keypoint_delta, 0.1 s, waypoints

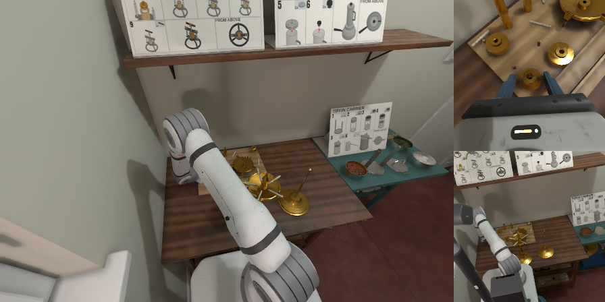R -123 798 604, 34 76 55, 85 0 -52, 59. Base. Camera 824, 0 71 71, 100 0 0

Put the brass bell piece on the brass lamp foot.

R500501501523500486478500512 B500500500
